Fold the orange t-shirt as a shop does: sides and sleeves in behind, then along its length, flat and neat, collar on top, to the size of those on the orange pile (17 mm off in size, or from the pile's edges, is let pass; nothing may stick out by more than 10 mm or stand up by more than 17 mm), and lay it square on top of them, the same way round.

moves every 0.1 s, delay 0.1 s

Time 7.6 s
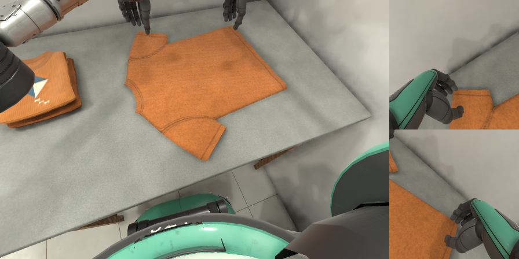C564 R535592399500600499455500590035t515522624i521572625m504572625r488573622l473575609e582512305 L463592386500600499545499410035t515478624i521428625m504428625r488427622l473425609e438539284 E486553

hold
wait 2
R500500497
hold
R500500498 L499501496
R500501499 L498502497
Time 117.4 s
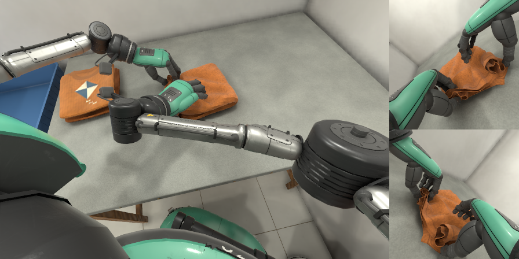C559 R484596328514595528557469577080t515499624i521594625m504594625r487595621l473593608e544561269 L472600353526596496404526490002t518459623i522442626m505443625r487449622l473448609e386542288 E524549

R503505504492499506500
R503507502492500506500
R502508502492500506500e506499501
R501508501493500505500e506495502
R501507501495501504500e504495502
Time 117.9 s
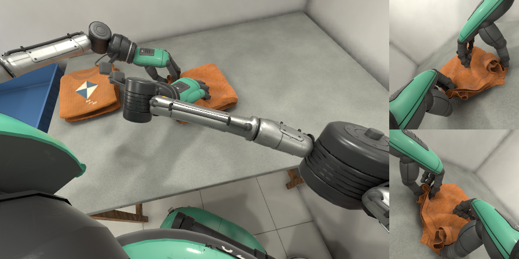C559 R485600329504599514558487580081t515498624i521594625m504595625r487595621l473594607e547562269 L472600353526596496404526490002t518459623i522442626m505443625r487449622l473448609e386542288 E524549

R501504500497501502500
R500503499
Rt501501500
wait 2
R500502499501500499500
R501502500502500498500
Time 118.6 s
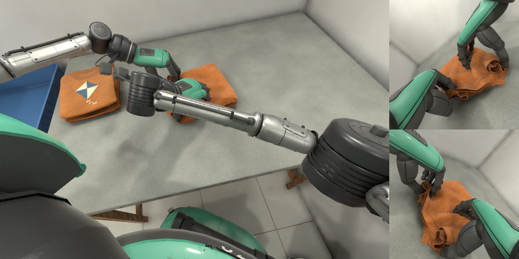C559 R485600330502599511559490580081t515499624i521594625m504595625r487595621l473594607e548561269 L472600353526596496404526490002t518459623i522442626m505443625r487449622l473448609e386542288 E524549

Rm500500501
Rt501501501
R500503499501500500500
hold
Rm500501499
Rt501502500
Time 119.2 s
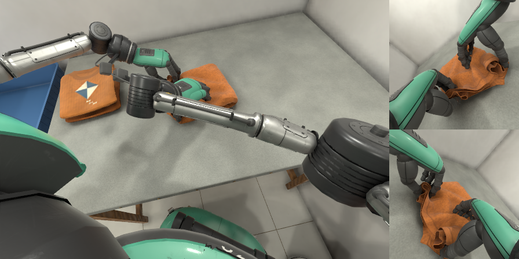C559 R485600330502599513559488580081t515498625i521594625m504595625r487595621l473595607e548561269 L472600353526596496404526490002t518459623i522442626m505443625r487449622l473448609e386542288 E524549

R501503500t500504500i500494500m500495500r500494500l500494502
R502504501501500499500t500510500i500488500m500489500r500488500l500489502
R504504502t500512500i500488500m500488500r500488500l499494501
R505504503502500498500t500513500i500495500m500495500r500495500l499498500
R504504502t500508500r500496500l500499500
Rt501519500i499490500m500495500r500494500l500494500
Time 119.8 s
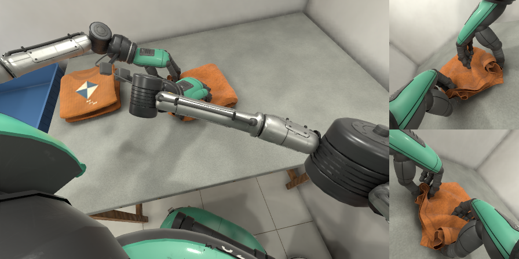C559 R487600331503599514558487580064t515504624i521583625m504585625r487584621l472586609e549561269 L472600353526596496404526490002t518459623i522442626m505443625r487449622l473448609e386542288 E524549

Rt502536495i499480497m500489498r500493500l500493500
Rt503549487i499473494m500485497r500494500l500494500
Rt503536488i500478494m500484497r500491500l500492500
Rt501513496i500486498m500487499r500487500l500488500
Rt499498502i500491499m500492500r500486500l500488500
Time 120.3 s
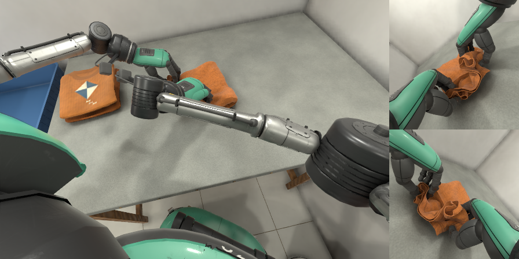C559 R487601331504599514559486580007t517543618i521563623m504567623r487572622l472572610e549561269 L472600353526596496404526490002t518459623i522442626m505443625r487449622l473448609e386542288 E524549

R499502499t499493503i500494500m500496501r500488500l500490500
Rt499495502i500494499m500496500r500490500l500492500
Rt499495502i500496500m500497501
Rt499496502r500494499
Rt499497501i500498500r500497499l500498500
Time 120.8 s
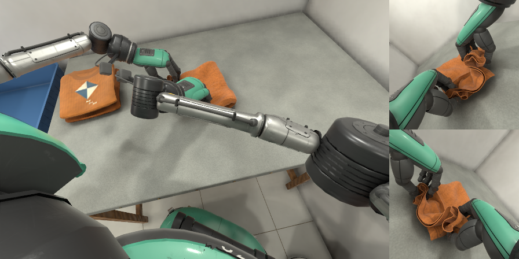C559 R487600331505599515558485580014t516533623i521560624m504563625r487561622l472560610e549561269 L472600353526596496404526490002t518459623i522442626m505443625r487449622l473448609e386542288 E524549

Rm500498500r500497499l500498500
Rt499499500i500498500l500497500
Rt500507499i499494499m500496500
R498501498t502521493i499487496m501492498r501496498
R498500498t504535483i499479491m501488495r501494498
Rt505536480i499477489m501487494r501494498l500498500
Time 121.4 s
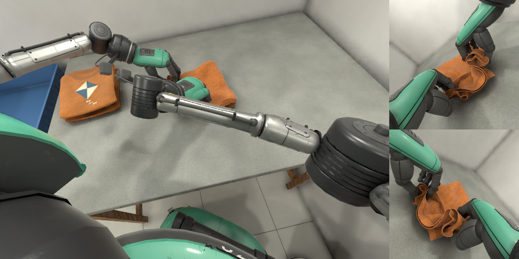C559 R487600331505599515558486580007t516537622i521557625m504560625r487558621l472557610e549561269 L472600353526596496404526490002t518459623i522442626m505443625r487449622l473448609e386542288 E524549

Rm500488495
Ri495477490l500498500
Rt504534481i498475489m500488496l500498500
Rm501487495r500496499l500498500
Rt504536480i497474488m501487495l501497500
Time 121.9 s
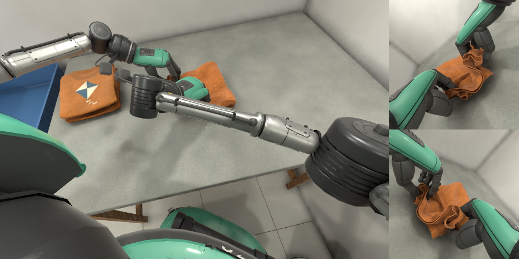C559 R487600331504599515558486580004t516538622i521557625m503557624r488556621l472554610e549561269 L472600353526596496404526490002t518459623i522442626m505443625r487449622l473448609e386542288 E524549

Rt505537479i499473487m501486494
Rr501496498l500498499
Rt505538479i498473487m502486494r501495498l500498499
hold
Rt505539478m502486494r500496499
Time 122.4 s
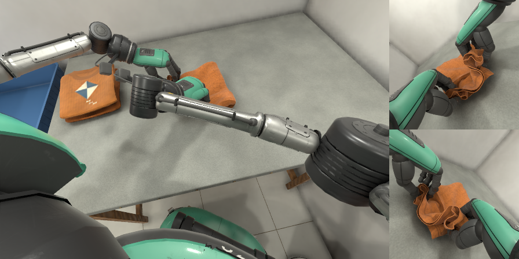C559 R487600331504599515558486580004t516537623i521556626m504556625r488555621l472551609e549561269 L472600353526596496404526490002t518459623i522442626m505443625r487449622l473448609e386542288 E524549

R500502499i498472487l500499500
Rm500485493
Rt505540477r501496498l500499500
Rt505541477i498471486m502485493l500499500
hold
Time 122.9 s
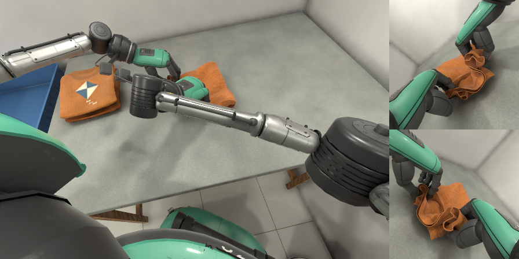C559 R487600331504599515558486580004t516536623i521555626m502555625r488554621l472550609e549561269 L472600353526596496404526490002t518459623i522442626m505443625r487449622l473448609e386542288 E524549

hold
Rt505542476m500485493
hold
R500501499 L500502498
R501499498t505543476e503495502 L501498498
R502496498e505491504 L502494499
R503492498i498471485e506489505 L503489500500500501500m500514494
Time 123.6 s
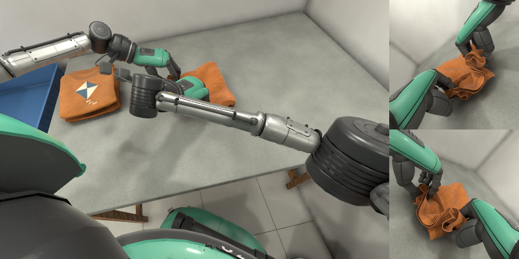C559 R487599331504599515558486580004t516536624i521555627m504555626r488554621l472549609e550559270 L472599352526596496404526490001t518459623i522442626m505443625r487449622l473448609e386541288 E524549

R504489498t505543475m501484492e507489504 L504486500
R505487498i497470485e507489504 L505484500500500501500t504462476i497527487
R504488498e507489503 L505483500t504461476m501514493r500501500
R504489497r500497499e506489503 L504484499500500501500
R503489498e506488503 L503486500
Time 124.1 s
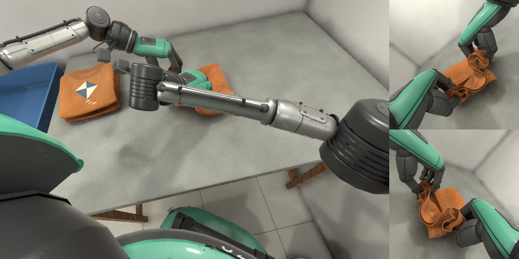C559 R489593330504599515558486580004t516536624i522555627m502555626r488554620l472549609e553553272 L475591353524597495403524490001t517459623i521442626m503444626r487450622l473448609e387541289 E524549

R502492498i496470485e505490503 L503489499500500501500l500501500
R502495498r500496499e504492502 L502493499
L500497499
Rt506544475
Rm503484492r501496498
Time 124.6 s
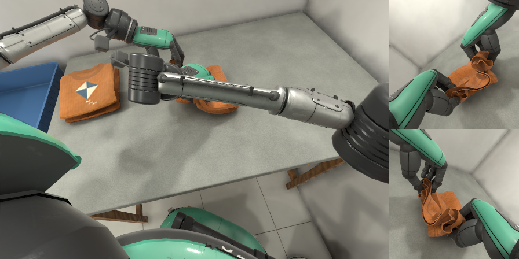C559 R491590330504599514558486580004t516535624i522554627m502554626r487553621l472549609e554549273 L476587354523597495403522490001t517458623i521441626m503444626r487450622l473449609e387541290 E524549

R499500499r501495498
Rt505545474i496470485
Rr500496498
R499500498t504545474
hold
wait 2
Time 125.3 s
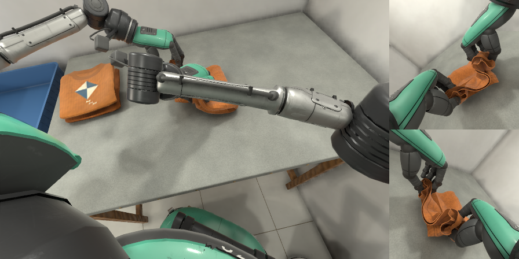C559 R490590330504599514558486580004t518535624i522554627m509554626r487553621l472549609e554549273 L476587354523597495403522490001t517458623i521441626m503444626r487450622l473449609e387541290 E524549

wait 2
R501497499 L501497499500500500500
R503494500500500501500e506492502 L504493500499501501500
R505492500e508488502 L506490501499501502500
R506491500499500501500e508488502 L506489501499501502500
R506489501499500502500e508489501 L507488501499501502500
R506488501499500502500e509489501 L508487501499501502500
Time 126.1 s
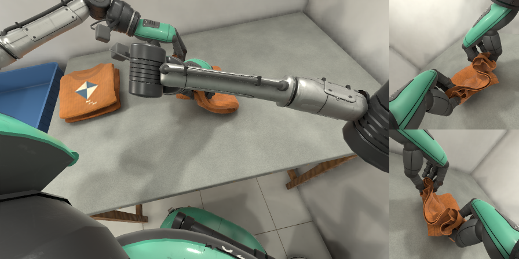C559 R492586330503599513559488580004t518535624i522554627m509554626r487553621l472549609e557544274 L479583355520598493402520492001t517458623i521441626m503444626r487450622l473449609e391543293 E524549

R507487501e510485501 L509485501500501502500
R508487501499500501500e511482501 L510485501499501502500
R509486502499500502500e512480500 L510484502499501502500
R510485502499500502500e513479499 L511484502499501503500
R510485501499500502500e512480498 L512483502
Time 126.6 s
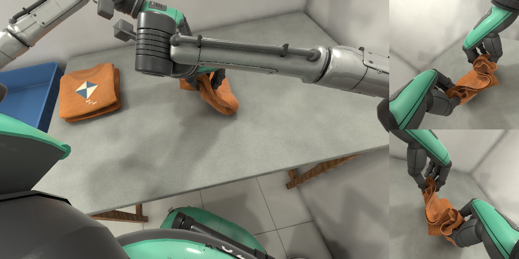C559 R497578332499599512559491580004t518535624i522554627m509554626r487553621l472549609e562533274 L484574356516598491401515493001t517459623i521441626m503444626r487450622l473449609e397544299 E524549

R512484502499500502500e513485497 L513482502500500502500
R512483502e514485496 L514482502500500503500
R513484502499499501500e513483496 L515482502
R514482503499497501500e517486494 L515481503499498502500
R515481502499496501500e517492494 L516480502499497502500
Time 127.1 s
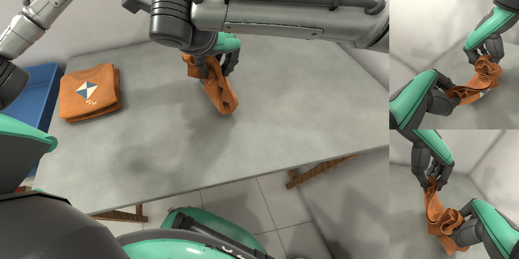C559 R503570334496599510558494581004t518535624i522553627m509554626r487553621l472549609e569523272 L491565358512599490401511493001t517459623i521442626m503444626r487450622l473449609e405544306 E524549

R516481502499495501500e518495493 L517480502500496503500
R516481503500494501500 L517480502500495503500
R517483503500494501500 L517482502499494502500
R517485502499493501500 L515485502499494501500
R517488502499493501500 L513487502500494501500
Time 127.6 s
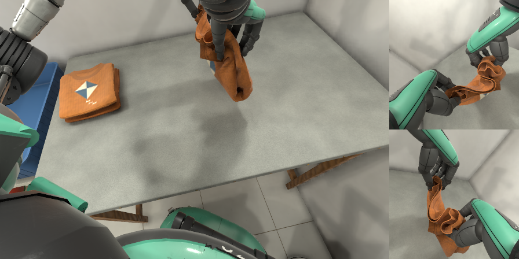C559 R512560336494599509550496587004t518535624i522553627m509554626r487552621l472549609e579520268 L500554361508599489401506484001t517459623i521442626m503444626r487450622l473449609e414540312 E524549

R516490502500493501500 L512489501500493501500
R516492501500493500500 L512491498499493500500
R517492499499493500500 L512492497500493500500
R517492498499493501500 L512492495500493500500
R517493497499493501500 L512492493500493500500
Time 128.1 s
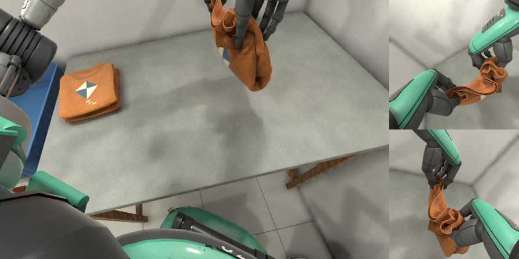C559 R521554337491599506538497592004t519535624i522553627m509553626r487552620l472549609e588520263 L507549361508599489404505472001t516459623i521442626m503444626r487450622l473449609e419538314 E524549

R517493496500492500500r501497499 L511493491500493501500
R516494494500492500500 L511494490499492501500
R516495493499492500500 L511494488499492501500
R517494493499492500500 L512494487500492500500
R517495492500492500500 L511495486500492500500
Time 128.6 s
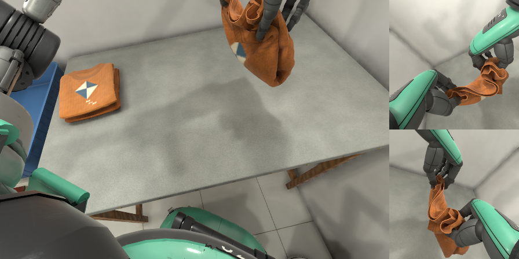C559 R530551335490599504524499597003t519535624i522553626m509553626r488551620l472549609e597521256 L514545357508599489409503459001t516459623i521442626m503443626r487450622l473449609e421536315 E524549

R516496491500492500500r500497499 L510495485500492501500
R515496491499492500500 L509496484500492501500
R515496491499492500500 L509496484500492501500
R514497491500492500500r501497499 L509497484499492500500i498527487
R513498490500492500500 L508497484499492500500
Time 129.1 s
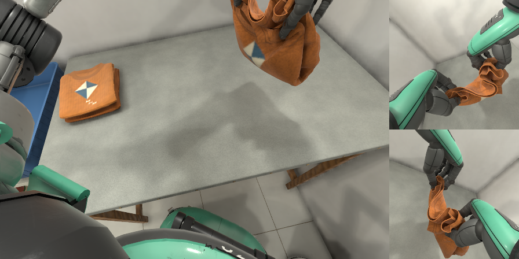C559 R539548331490599502510499600003t520535624i522553626m509553626r488551620l472549609e604523248 L519543349508599490416502445001t516459623i521442626m503443626r487450622l473449609e423535316 E524549

R513498490499492500500r501497499 L507498484500493501500
R512498491499493500500 L506499484500493501500
R511499491500493500500 L506499484500493500500
R510500491500493500500 L505499486500493500500
R509500492500494500500 L504499487500494501500
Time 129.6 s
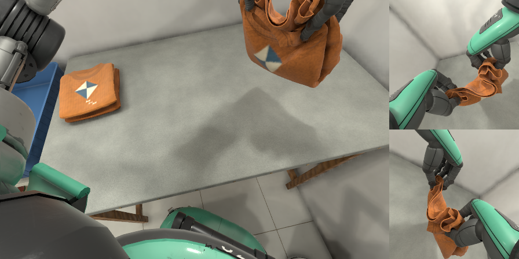C559 R546547327489599500496500600003t521535624i522553626m509553626r488550621l472549609e609525241 L523542342509599491425501434001t516459623i522442626m503443626r487450622l473449609e425533317 E524549

R508500492500495500500r500497499 L504500487500495501500
R507500493499496500500 L503500488500496500500e507497502
R505500494499496500500 L502500490500496500500
R503500496r500497498
hold
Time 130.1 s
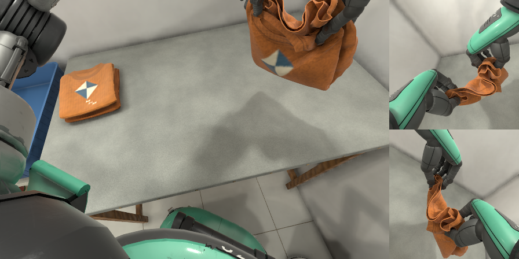C559 R550547324489599498488500599003t521535624i522553626m509552626r488549621l472549609e612526238 L525542337509599492431501428001t515459623i522442626m503443626r487450622l473449609e426532318 E524549

hold
hold
hold
L500500498
L501500498
hold
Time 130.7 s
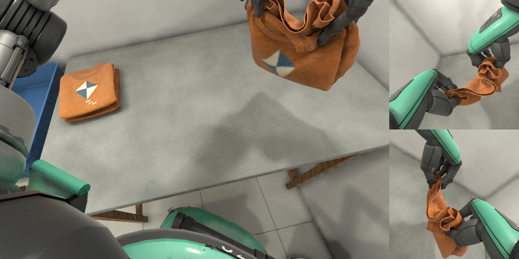C559 R550547324489599498488500599003t521535624i522553627m509552626r488549620l472549609e612526238 L525542336509599492431500428001t515459623i522442626m503443626r487450622l473449609e427532318 E524549

hold
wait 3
B500500501
B500501507
B500504518
B499506529
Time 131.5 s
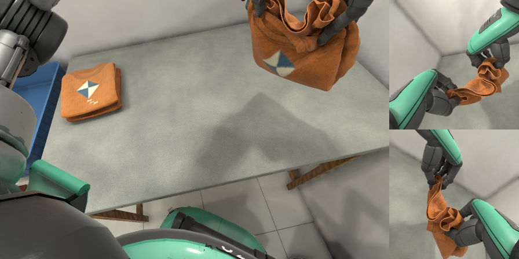C559 R550547324489599498488500599003t521535624i522553627m509552626r488549620l472549609e611526238 L525542336509599492431500428001t515459623i522442626m503443626r487450622l473449609e426532318 E524549

B499508539
B499510549
B499512558
B498513565
B498515571
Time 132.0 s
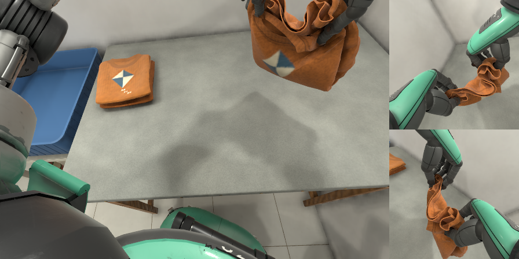C559 R550547324489599498488500599003t521535624i522553627m509552626r488549620l472549609e611526237 L525542336509599492431500428001t515459623i522442626m503443626r487450622l473449609e426532317 E524549

B498516576
B498516579
Rt500545474 B498516580
B498516579
B498515577
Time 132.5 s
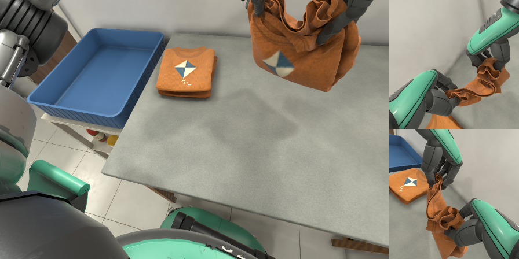C559 R550547324489599498488501599003t523535624i522553627m509552626r488548619l472549609e612526237 L525542336509599492431500428001t514459623i522442626m503443626r487450622l473449609e427532317 E524549

B498515573
B498514568
B499513561
B499511553
R500500498501500500500t499545474 B499509544
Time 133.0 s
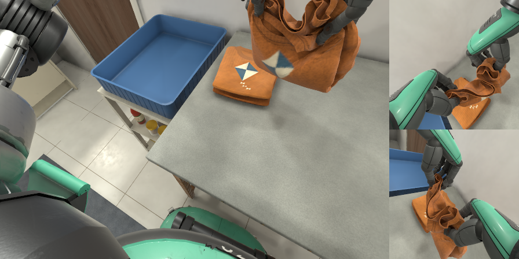C559 R550547324490599498488501599002t523535624i522553627m509551625r488548619l472549609e612526237 L525542336509599492431500428001t514458623i522442626m503442626r487450622l473449609e427532317 E524549

Rr500499500 B499506534
B500504523
B500502512
Rr501498500
hold
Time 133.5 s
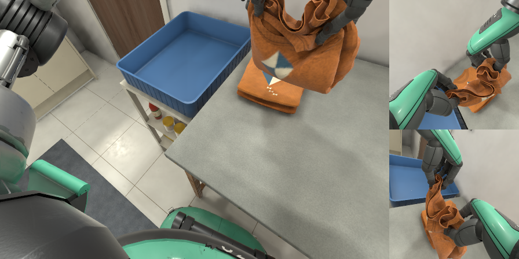C559 R550547324490599499488500599002t524535624i522553627m509551625r488548620l472549609e612526237 L525542336509599492431500428001t514458623i522442626m503442626r487450622l473449609e427532317 E524549

hold
Rr500498499
hold
hold
hold
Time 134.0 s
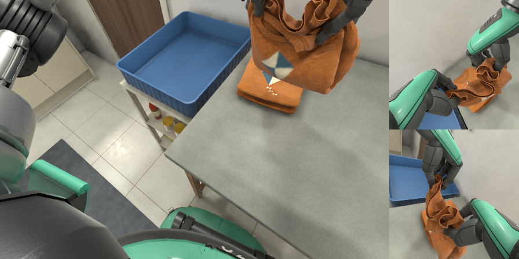C559 R550547324490599499488500599002t524535624i522553627m509551625r488547620l472549609e612526237 L525542336509599492431500428001t514458623i522442626m503442626r487450622l473449609e427532318 E524549

hold
E489492
E465473
E436451
E419438
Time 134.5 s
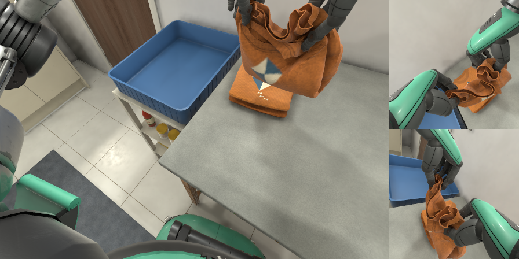C555 R539548328490599498477500597002t524535624i522553627m509551625r488547620l472549609e610528249 L513543337510599493439500421001t514458623i522442626m503442626r487450622l473449609e417533307 E518544

E423441
E448460
hold
hold
hold
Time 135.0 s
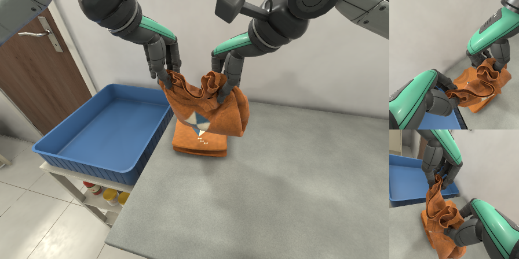C544 R512552332491599495452500588002t524535624i522553627m509551625r488547620l472549609e601531275 L485547335511599496462500407001t514458623i522442626m503442626r487450622l473449609e400536281 E502532

hold
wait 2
R500501498498500500500 L500501498498500500500
R500501498495500501500 L499501498495500501500
R499501498492500501500 L499501498492500501500
R499501499490500501500 L500501498490500501500
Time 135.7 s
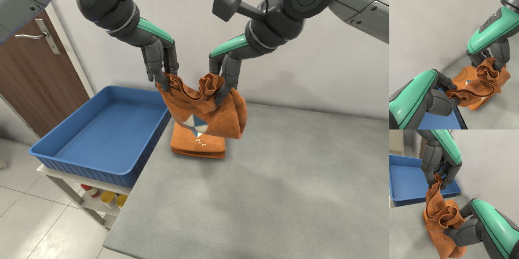C544 R511552332490599488452505587002t524535624i522553627m508551625r488546620l472549609e600531276 L484547334510599489463494407001t514459623i522443626m503442626r487450622l473449609e401536281 E502532

R499501498488500501500 L499501498488500501500
R499501498487500501500 L499501498487500501500
R499502498487500501500 L499502498487500501500
R499502498486500502500 L500502498486500501500
R499502498485500502500 L499502498485500501500
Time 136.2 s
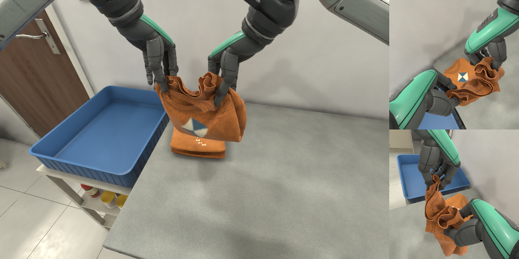C544 R511553330488593465452525584002t524535624i522553626m508551625r488546620l472549609e595532279 L484547333508594466463471412001t514459623i522443626m503442626r487450622l473449609e407535285 E502532

R499502497485499502500 L499502497485500502500
R499502497485500501500 L499503497485501502500
R499502497485500501500 L500503497485501501500
R499503498486500501500 L499502497486500501500e516492507
R499503498487500501500 L499502497487500501500e514487506
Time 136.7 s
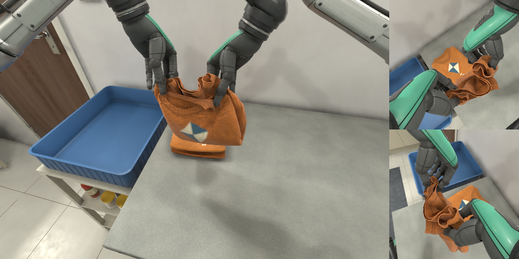C544 R510553329486579441451546574002t523534625i522553626m508551625r488546620l472549609e589533283 L483548332506580441464446424001t514459623i522443626m503443626r487450622l473449609e414533289 E502532

R499502497488500501500 L499501498489500501500e514487505
R500502497489500501500 L499502498490500501500e514489505
R500502497491500501500 L499501497492500501500
R500502497493500501500 L499502497494500501500e513496505
R499500498m497488494 L500501498496500500500
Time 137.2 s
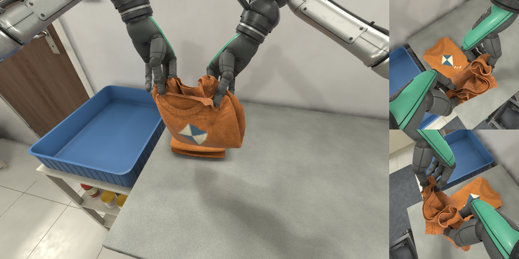C544 R510553328484567427450558564002t523534625i522553626m508550625r488546620l472549609e585534285 L482548331504569428465433434001t514459623i522443626m503443626r487450622l473449609e417527289 E502532

hold
Rt499546473 L500501497500500500500
Rt500547473i496471485m502488494
hold
hold
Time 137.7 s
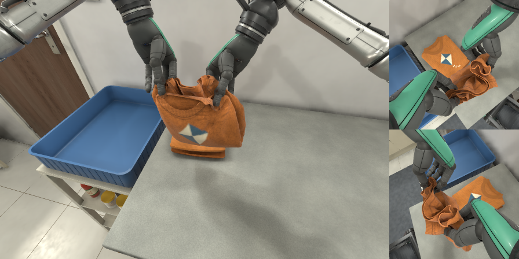C544 R510553328484566427450558564002t523534625i522553626m507550625r488546619l472549609e585534285 L482548331504568427465432435001t514459623i522443626m503443626r487450622l473449609e417527290 E502532

L500500498
Rm497488493
hold
hold
hold
hold
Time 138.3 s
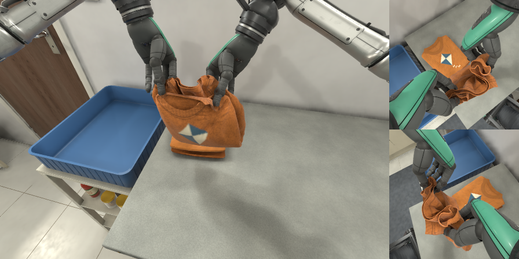C544 R510553328484566427450558564002t523534625i522553626m504550625r488546619l472549609e585534285 L482548331504568427465432435001t514459623i522443626m503443626r487450622l473449609e417527290 E502532

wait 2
R500502495 L500501495
R499503491 L499502492e502498500
R498503489 L498503489e498496499
R498504487e499501500 L498503487e496497499
R498507487 L498505486
R498506487 L498505487
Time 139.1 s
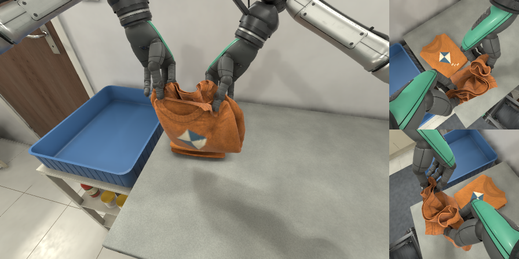C544 R509555324484566427450558564002t523534625i522553626m504550625r488546619l472549609e588535284 L482549326504568427465432435001t514459623i522443626m503443626r487450622l473449609e412526287 E502532

R497509487 L498507487
R498510488 L498507489
R498512490 L499509490
R498512491 L499510491
R499513492 L499511492
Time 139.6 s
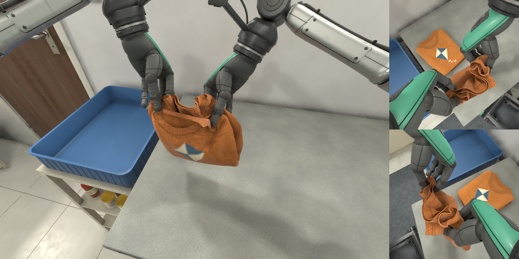C544 R508560318484566427450558564002t523534625i522553626m504550625r488546619l472549609e591539282 L481553321504568427465432435001t514459623i522443626m503443626r487450622l473449609e408529285 E502532

R499514493 L499512493
R499514494 L499512494
R499514495 L499512495
R500512496 L499510497
R500509497 L499508498
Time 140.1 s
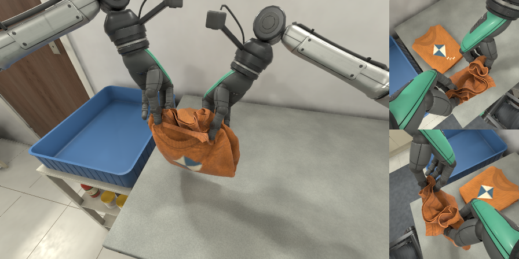C544 R507567316484566427449558564002t523534625i522553626m504550625r488546619l472549609e593542281 L481559319504568427465432435001t514459623i522443626m503443626r487450622l473449609e405532284 E502532

R500505498
hold
L500500498
hold
hold
